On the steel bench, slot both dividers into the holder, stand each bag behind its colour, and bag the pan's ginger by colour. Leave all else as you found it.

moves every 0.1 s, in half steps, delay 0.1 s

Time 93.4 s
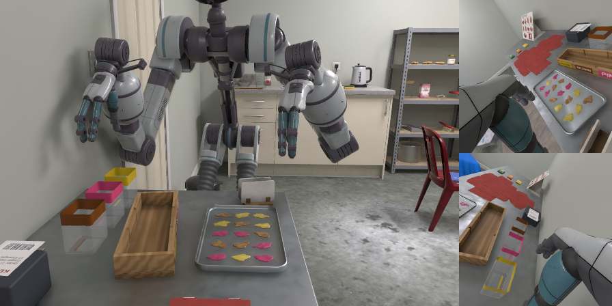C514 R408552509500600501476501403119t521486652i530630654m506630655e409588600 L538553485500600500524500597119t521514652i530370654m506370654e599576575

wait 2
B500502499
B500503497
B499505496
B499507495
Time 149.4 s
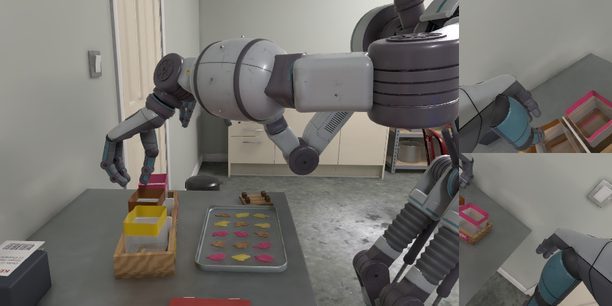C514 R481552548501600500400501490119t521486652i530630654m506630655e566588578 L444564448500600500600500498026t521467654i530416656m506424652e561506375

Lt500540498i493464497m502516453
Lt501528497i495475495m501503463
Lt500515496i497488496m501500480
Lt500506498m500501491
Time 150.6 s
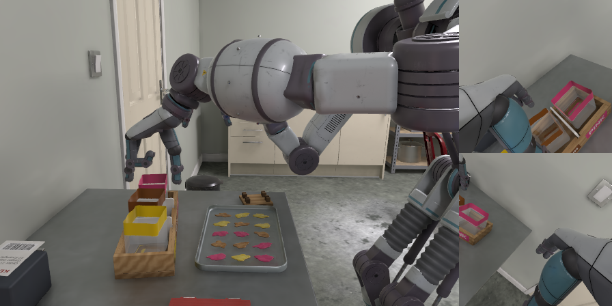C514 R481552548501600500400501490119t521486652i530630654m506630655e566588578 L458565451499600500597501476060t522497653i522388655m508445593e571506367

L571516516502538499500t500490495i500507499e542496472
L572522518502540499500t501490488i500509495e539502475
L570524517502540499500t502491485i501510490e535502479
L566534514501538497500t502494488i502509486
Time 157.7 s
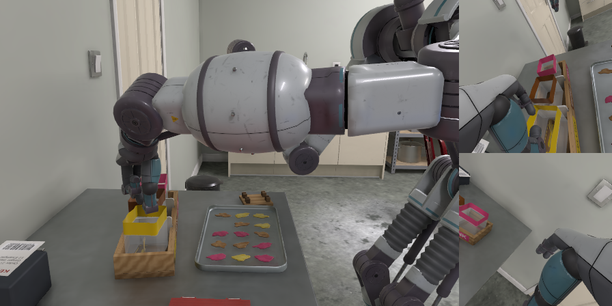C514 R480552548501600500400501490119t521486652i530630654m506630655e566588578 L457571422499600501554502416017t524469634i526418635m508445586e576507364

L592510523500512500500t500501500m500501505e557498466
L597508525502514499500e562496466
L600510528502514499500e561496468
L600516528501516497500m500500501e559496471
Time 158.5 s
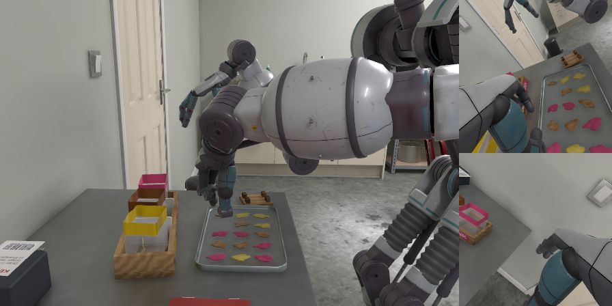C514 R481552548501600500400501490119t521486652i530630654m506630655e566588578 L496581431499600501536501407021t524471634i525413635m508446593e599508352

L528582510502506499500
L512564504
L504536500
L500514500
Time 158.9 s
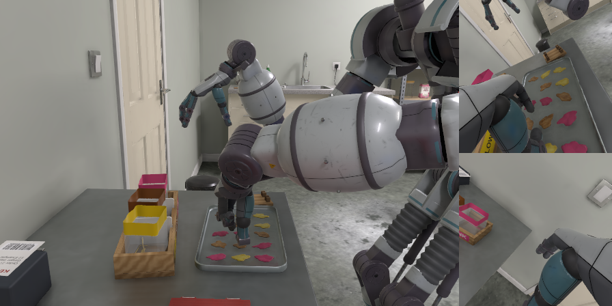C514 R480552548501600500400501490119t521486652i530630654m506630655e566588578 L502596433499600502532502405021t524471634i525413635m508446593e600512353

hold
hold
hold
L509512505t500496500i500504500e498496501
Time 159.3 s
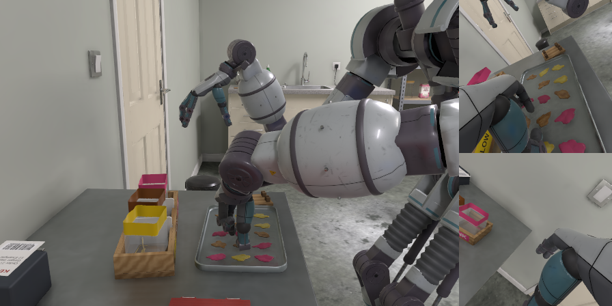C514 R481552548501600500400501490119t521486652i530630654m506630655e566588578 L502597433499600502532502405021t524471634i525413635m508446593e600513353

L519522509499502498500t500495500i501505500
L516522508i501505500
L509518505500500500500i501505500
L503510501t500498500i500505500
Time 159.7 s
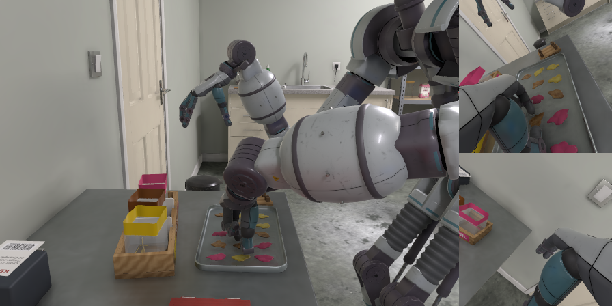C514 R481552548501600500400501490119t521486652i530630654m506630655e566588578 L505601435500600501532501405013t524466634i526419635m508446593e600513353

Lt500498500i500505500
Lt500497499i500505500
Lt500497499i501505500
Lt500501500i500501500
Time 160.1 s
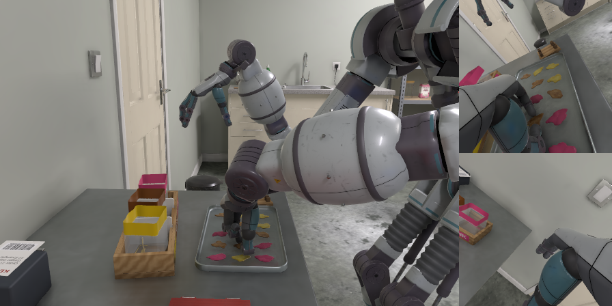C514 R481552548501600500400501490119t521486652i530630654m506630655e566588578 L505601435500600501532501405008t524464633i527425635m508446593e601513353

Lt500499499i500502499m500500499
Lt500497499m500501496
Lt500497499i500502499
Lt500496499i500504499m500500496
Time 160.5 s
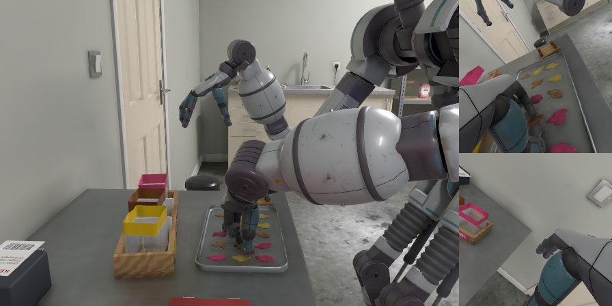C514 R481552548501600500400501490119t521486652i530630654m506630655e566588578 L505601435500600501532501405007t524464633i527425635m509447590e601513353

L500500500m500500496
L500492500m500500496
L500480500m500500496
L498460501
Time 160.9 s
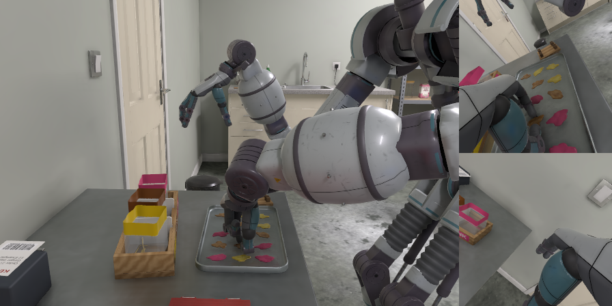C514 R480552548501600500400501490119t521486652i530630654m506630655e566588578 L505599435500600501532501405006t524463633i527427635m509446585e601513353

L498448501t501495499i501504499m500499497
L501462502
hold
hold
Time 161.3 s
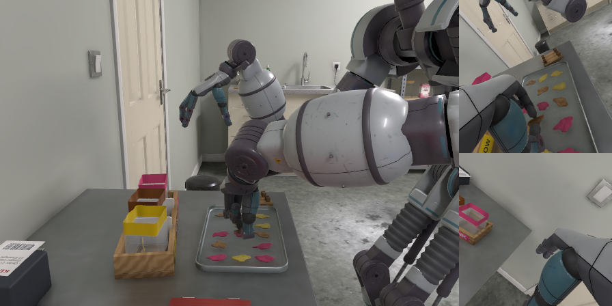C514 R481552548501600500400501490119t521486652i530630654m506630655e566588578 L505592435500600501532501405006t524462634i527427636m509445582e602510352

hold
hold
L486472503
L470446506e480484504
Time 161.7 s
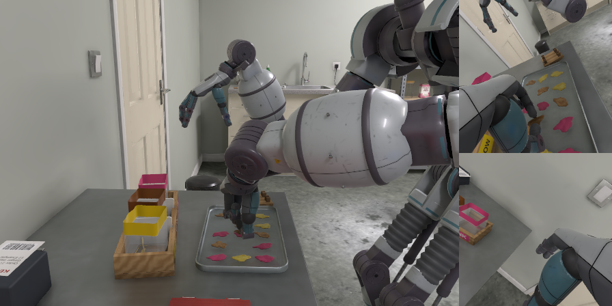C514 R481552548501600500400501490119t521486652i530630654m506630655e566588578 L504590435500600501532501405005t524462634i527427636m509445582e601510352

L444442512e456488514
L421458519e435500525
L407466521e423506534
L403468521e421504539
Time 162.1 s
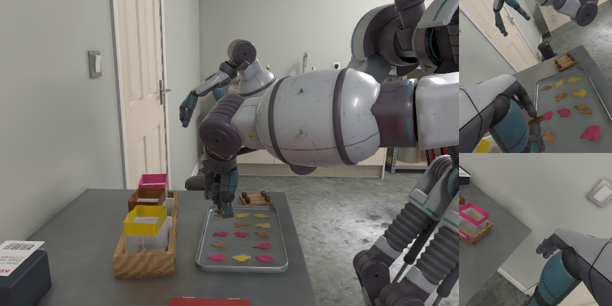C514 R480552548501600500400501490119t521486652i530630654m506630655e566588578 L486579439500600502532502405005t524462634i527427636m509445582e589509357

L403470523e421504544
L404474524e420504548
L403470523e421500550
L403472521e423496554
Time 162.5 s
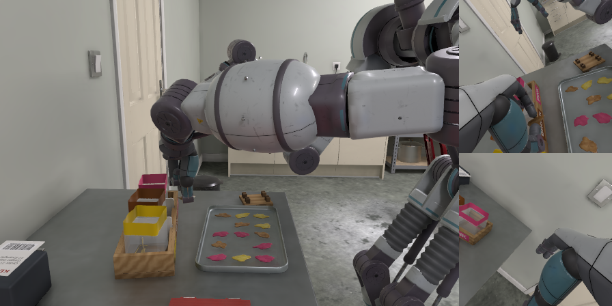C514 R481552548501600500400501490119t521486652i530630654m506630655e566588578 L468573443500600502531502405005t524462634i527427636m509445582e572510367

L405480522e424496557
L413488521
L443504513
L472516505
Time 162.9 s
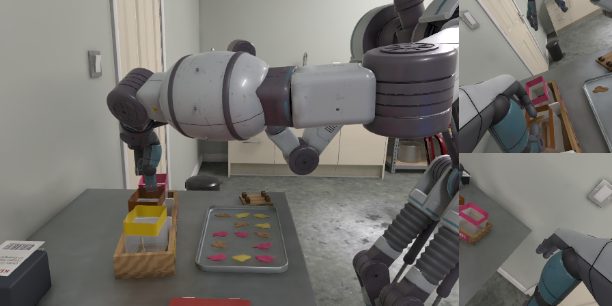C514 R480552548501600500400501490119t521486652i530630654m506630655e566588578 L450570448501600502531502405005t524462634i527427636m509445582e558510379

L491516499
hold
hold
hold
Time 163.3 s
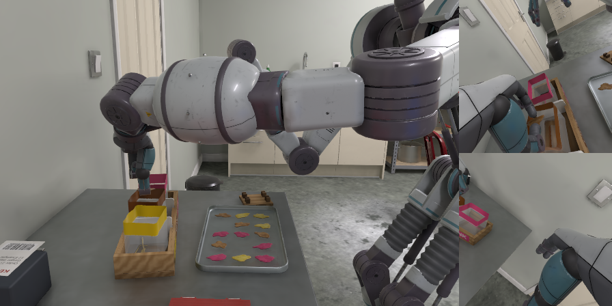C514 R481552548501600500400501490119t521486652i530630654m506630655e566588578 L449572448500600502532502405005t524462634i527427636m509445582e557511380

Lt500497499i500503499m500500499
L500498500t500499500i500501500
Lt500501500i500499500m500500501
L500496500m500500501
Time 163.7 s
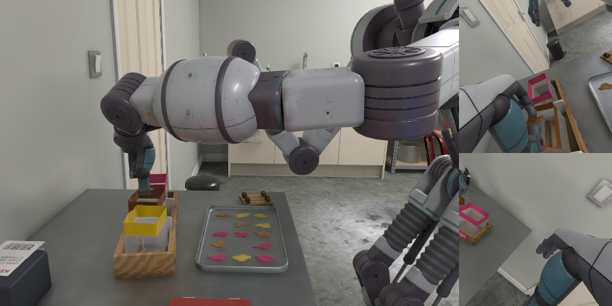C514 R480552548501600500400501490119t521486652i530630654m506630655e566588578 L449572448500600501532501405006t524463634i527427636m509445582e557511380

L500494500t500502500i500498500
L504494500t500503500i499494500m500500504
L524498501500502500500t500506501i499491500m500500507
L549504499500506500500t500508500i498490499m500500507
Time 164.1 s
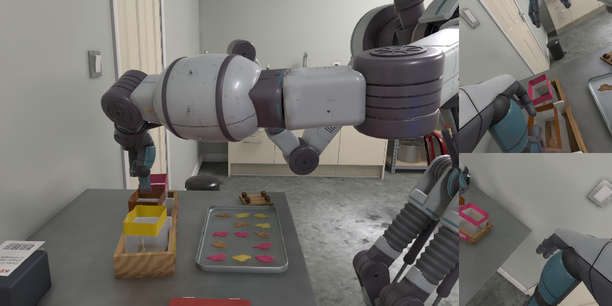C514 R480552548501600500400501490119t521486652i530630654m506630655e566588578 L452571448500600501530501405015t524467634i526419636m509446587e558511378

L577508498500510500500t500507500i499492499m500500506e548498459
L597510499500514500500t500502499i499496500m500500504e559496450
L606516500502514499500e566500449
L606528500502514499500e567506453
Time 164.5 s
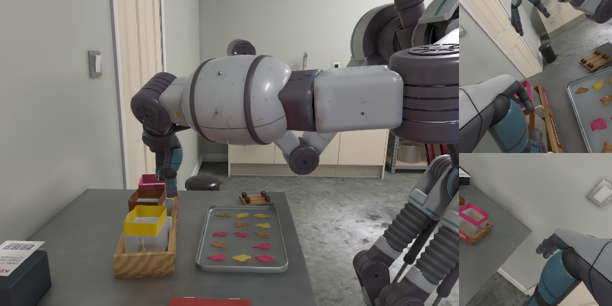C514 R481552548501600500400501490119t521486652i530630654m506630655e566588578 L470574447499600501523501403021t524471634i525413635m509446592e570510368

L595542500502514499500
L584564500501514497500
L558584500501512497500
L534586499e513530501
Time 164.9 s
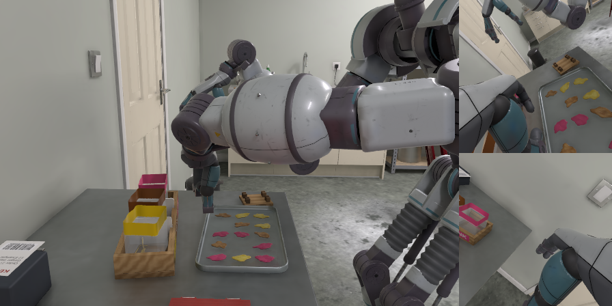C514 R481552548501600500400501490119t521486652i530630654m506630655e566588578 L488587447499600501513501401021t524471633i525413635m509446592e581515362

L515568500e504522505
L504540500500502500500e500512504
L501516502
L500504500
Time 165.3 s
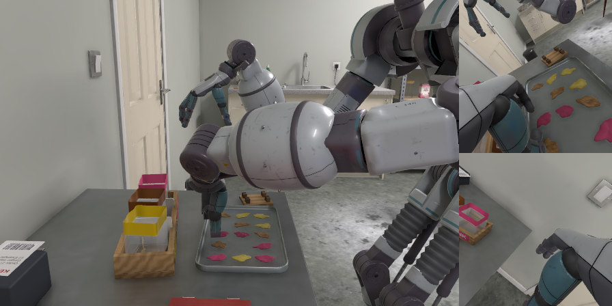C514 R480552548501600500400501490119t521486652i530630654m506630655e566588578 L490597447500600502511502401021t524471633i525413635m509446592e581518363

hold
hold
L511510506500506500500t500498500i500502500
L519520509500510500500t500495500i501505500
L518524508500508500500i501505500
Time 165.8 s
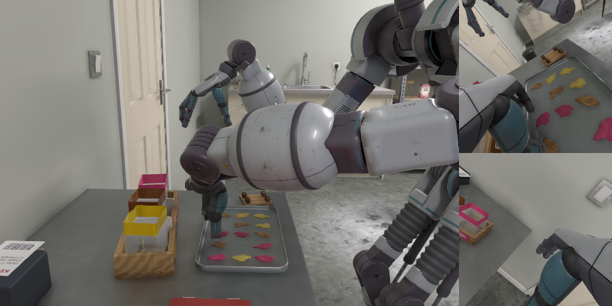C514 R480552548501600500400501490119t521486652i530630654m506630655e566588578 L492599448500600501508501400018t524469633i525415635m509446592e582519363

L510518502i501505500
Lt500498500i500505500
L500502500i500505500
Lt500498500i501505500
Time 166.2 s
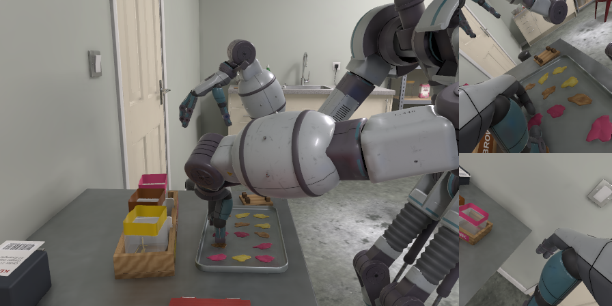C514 R481552548501600500400501490119t521486652i530630654m506630655e566588578 L493601449499600501506502400011t524465633i526422635m509446592e582520363

Lt500497500i501505500
Lt500496500i501505500
Lt500501500i499500500
Lt500499499i500501499m500500499
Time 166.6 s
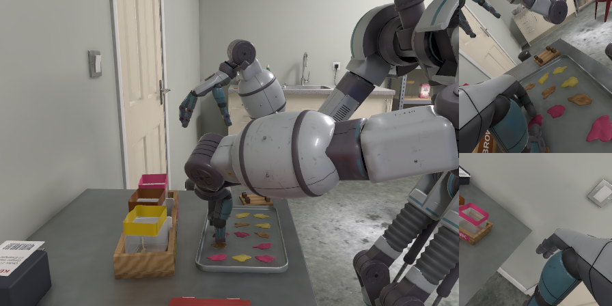C514 R481552548501600500400501490119t521486652i530630654m506630655e566588578 L493601449499600502506502400007t524463634i527426636m509446592e582520363

Lt500498498i500502498m500501496
hold
L500500500t500496499i500504499m500500496
L500492500m500500496
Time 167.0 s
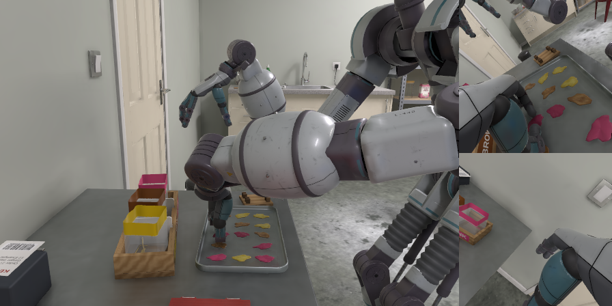C514 R480552548501600500400501490119t521486652i530630654m506630655e566588578 L493601449500600501506501400006t524463633i527426634m509446589e582520363

L500480500m500500496
L500460500i501504499m500500496
L500448500m500500497
L500462500i500502499m500499498
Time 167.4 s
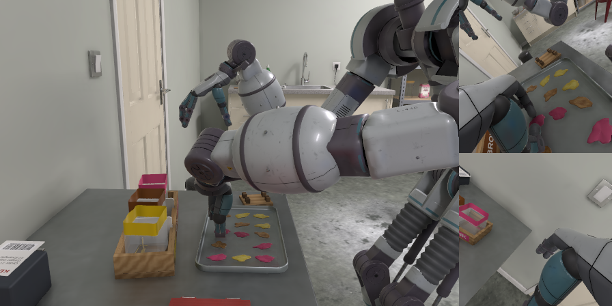C514 R480552548501600500400501490119t521486652i530630654m506630655e566588578 L493595448499600501506501400005t524462633i527427635m509446583e583518362

Lm500499500
Lt500498499m500500502
L497500499
hold
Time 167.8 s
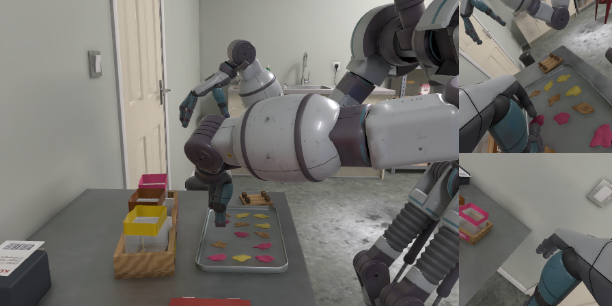C514 R480552548501600500400501490119t521486652i530630654m506630655e566588578 L493592449499600501506501400005t524462633i527427635m509446584e583517362

hold
L495472504e491484499
L485444511e484476502
L462434522e467478514
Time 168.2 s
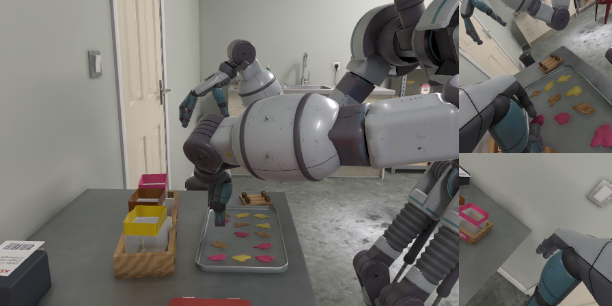C514 R481552548501600500400501490119t521486652i530630654m506630655e566588578 L492588449499600502506502400005t524462633i527427635m509446584e581514362

L441446535e444488532
L426462546e428496547
L417470550e423498555
L415474550e423498560
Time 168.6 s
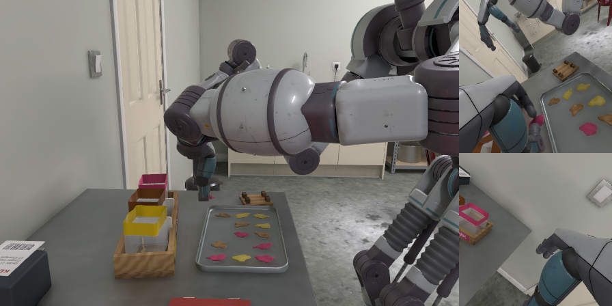C514 R481552548501600500400501490119t521486652i530630654m506630655e566588578 L479577457500600502506502400005t524462633i527427635m509446584e567513371

L415474550500500500500e425498564
L417474550t500497499i500503499m500500501e428496567
L417476550m500499500e431492569
L418484549t501496499i501504499m500499499e435492572
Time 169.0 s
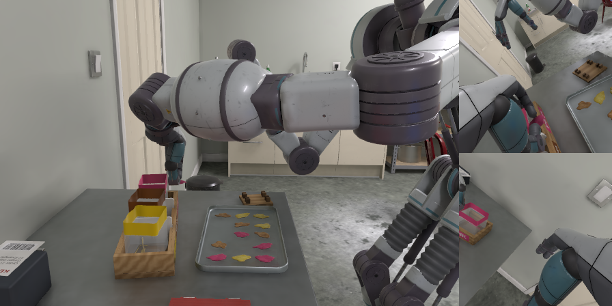C514 R481552548501600500400501490119t521486652i530630654m506630655e566588578 L461572468501600502506502400005t524462633i527428635m509446585e552512386

L426492546m500499498
L450508531m500500498
L476518514m500500498
L494516502t500496499m500500498
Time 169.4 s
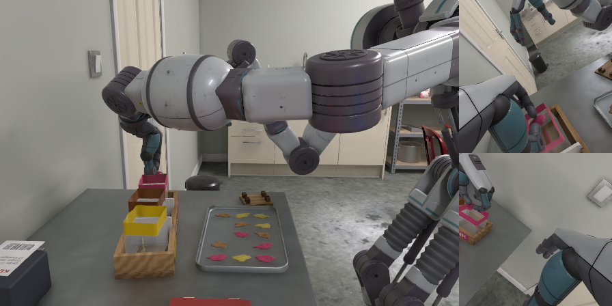C514 R480552548501600500400501490119t521486652i530630654m506630655e566588578 L447572476501600502506502400005t524462633i527428636m509445582e543512397

Lt500497499m500500499
Li500503498m500500502
hold
Lt500498499i500502499
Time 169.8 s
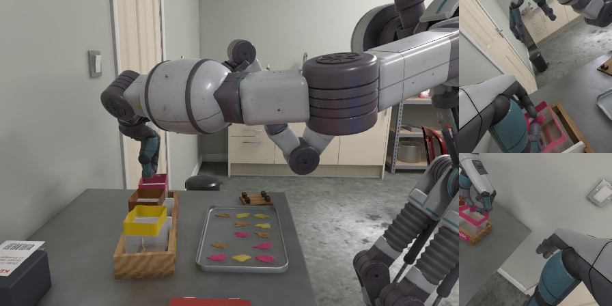C514 R481552548501600500400501490119t521486652i530630654m506630655e566588578 L447572476500600502506502400005t524462633i527428635m509445583e543513397

L499500498t500499500i500501500m500500499
L499498498t500501500i501500500m500500498
L500496500i500499500
L500496500t500502500i500498500
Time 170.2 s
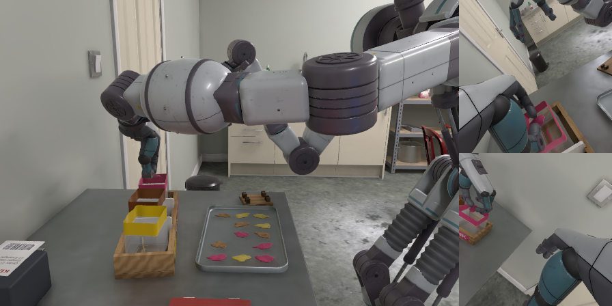C514 R480552548501600500400501490119t521486652i530630654m506630655e566588578 L447572476500600502506502400005t524462634i527428635m509445582e543513397

L500494500t500502500i499495500m500501503
L501494497t500505500i499492500m500501506
L515498485500506500500t500508501i499490500m500500507
L531502470500514500500t500509501i499490500m500500507
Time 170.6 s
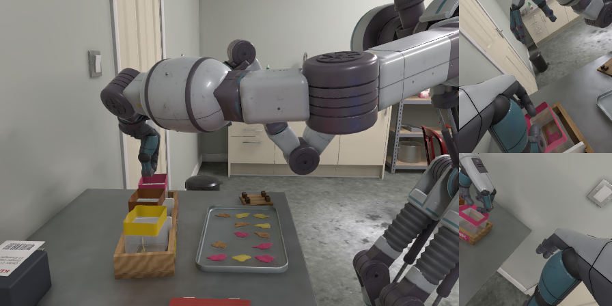C514 R480552548501600500400501490119t521486652i530630654m506630655e566588578 L449571475500600501504501400015t524468634i526419635m509446587e544512396

L550504453500520500500t500505500m500500505e529500460
L562506442500524500500t500501499e538496450
L570508434502528499500t500499499
L574508433501530497500m500500501
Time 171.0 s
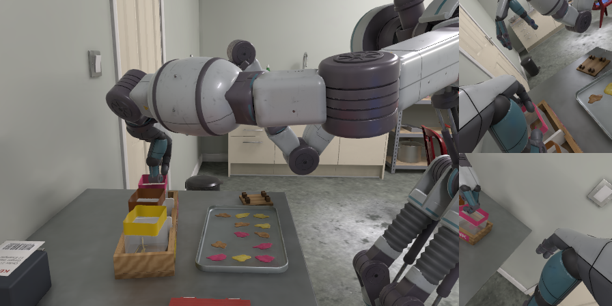C514 R480552548501600500400501490119t521486652i530630654m506630655e566588578 L459572465499600501490501401022t524472633i526413635m509446592e552513386

L574510433499530498500
L572510433499530498500
L572518433500530496500e542498461
L568530435501532497500e538500467
